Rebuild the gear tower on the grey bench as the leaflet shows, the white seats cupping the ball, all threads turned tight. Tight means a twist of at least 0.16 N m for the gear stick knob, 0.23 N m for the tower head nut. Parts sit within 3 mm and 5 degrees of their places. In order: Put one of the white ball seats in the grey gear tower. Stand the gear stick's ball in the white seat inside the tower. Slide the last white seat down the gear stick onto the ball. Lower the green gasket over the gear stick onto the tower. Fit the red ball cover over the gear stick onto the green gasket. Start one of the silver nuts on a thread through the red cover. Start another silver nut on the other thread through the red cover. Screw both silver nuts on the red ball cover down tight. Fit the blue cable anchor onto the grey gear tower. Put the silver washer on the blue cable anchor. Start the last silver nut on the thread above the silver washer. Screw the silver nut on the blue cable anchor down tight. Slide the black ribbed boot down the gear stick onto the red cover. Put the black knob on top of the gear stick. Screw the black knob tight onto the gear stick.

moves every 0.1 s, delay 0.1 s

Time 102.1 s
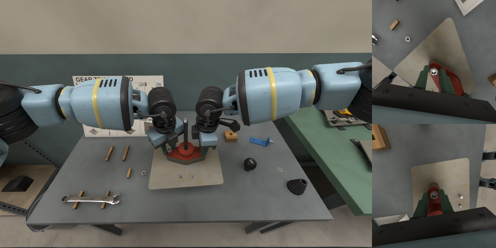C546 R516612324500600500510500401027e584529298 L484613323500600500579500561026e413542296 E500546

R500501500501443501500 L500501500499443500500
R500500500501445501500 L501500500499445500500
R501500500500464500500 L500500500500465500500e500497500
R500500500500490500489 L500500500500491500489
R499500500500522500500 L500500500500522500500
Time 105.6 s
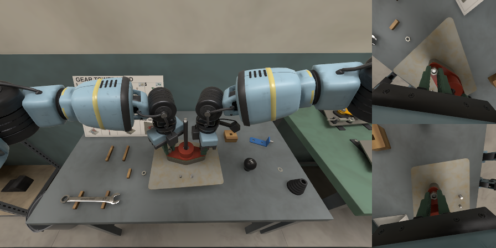C546 R516612324500600500510500400019e584529298 L484613323500600500580500560017e413543297 E500546

R500500500500453501500 L500500500500453500500e501497500
R501500500500442501500 L500500500500442500500
R501500501501445501500 L500500500500445500500
R500501500501465500500 L500501499499465500500
R500500500500491500490 L500500500500491500490
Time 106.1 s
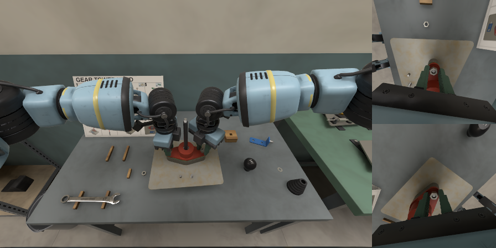C546 R516613324500600500575500434024e585532298 L484613323500600500517500599024e414543297 E500546

R500499500500522500500e497494500 L500500500500522500500
R500500500500547499500 L500500501501546500500
R500500500499557499500 L500500501501557500500e500498500
R500500500499555500500 L500500501500556500500
R500500500500536500500 L500500500500536500500
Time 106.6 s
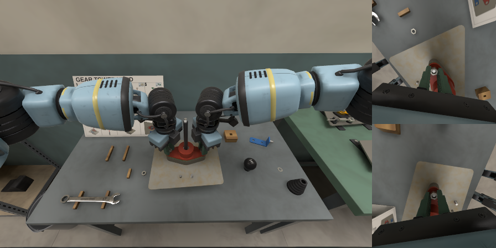C546 R516613324500600500529500404017e584530298 L484613323500600500566500575017e413543297 E500546

R500500500500510500510 L500500500501509500510
R500500500500478500507 L500500500500478500507
R500500501500453500500 L500500500500454500500
R500500501501442500500e501504500 L500500500499443500500e500498500
R500500500501444501500 L500500500499444499500
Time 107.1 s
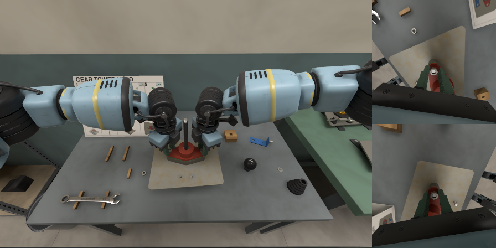C546 R516613324500600500552500414024e584531298 L484613323500600500547500588024e414543296 E500546

R500500499500465501500 L500500500500464500500
R500500499500487500500
L501500500500498500500
R500500500
L500500500
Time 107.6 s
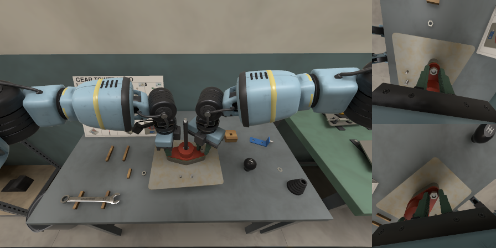C546 R516613324500600500582500443024e585532298 L485613323500600500505500600024e414543297 E500546

R500500500500504500490 L500500500500505500490
R500500500500525500500 L500500500500525500500
R500500500499547500500 L500500500500547500500
R500500500499557499500e496493500 L500500501501557500500
R500500500499555499500 L500500501501555500500e500497500
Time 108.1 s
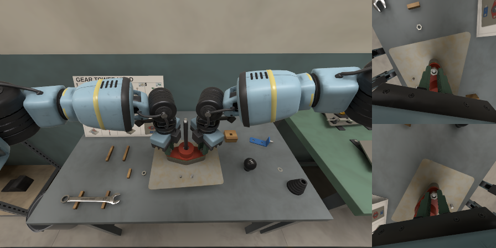C546 R516613324500600500549500413017e585532298 L485614323500600499549500587017e414543297 E500546

R500500500500536499500 L500500501501536500500
R500500500500510500510 L500500501501510500507
R500500500500478500507 L500500501500478500500
R500500500500453500500 L500500501500453500500
R500500501500442501500 L500500501500442500500
